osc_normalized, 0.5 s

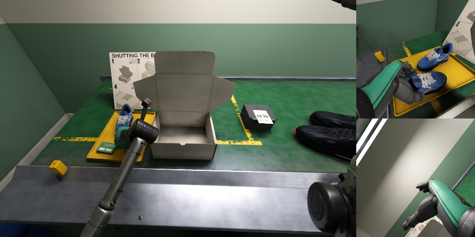R 485 -195 554, 63 77 13, 76 -64 11, 96, tips 15 -12 123, 21 106 124, 4 106 125, -13 107 122, -28 104 102. L 528 204 52, 47 -3 -88, -8 -100 -1, 48, tips 15 -14 125, 21 -77 126, 4 -77 126, -12 -74 122, -27 -75 110. Base. Head 2 35. Camera 139 3 513, 75 3 -66, 3 -100 0

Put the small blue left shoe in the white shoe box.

[0.000, 0.000, 0.000, 0.000, 0.000, 0.000, -1.00, 0.000, 0.000, 0.000, 0.000, 0.000, 0.000, 0.000, 0.000, 0.000, 0.000, 0.000, 0.000, 0.000, 0.000, 0.000, 0.020, -0.041, 0.569, 0.039, -0.039, -0.229, 0.35, 0.009, -0.151, -0.039, 0.001, 0.092, -0.019, -0.001, 0.059, -0.013, -0.001, 0.016, -0.005, 0.000, 0.008, 0.000, 0.000, 0.000, 0.000, 0.000, 0.000]
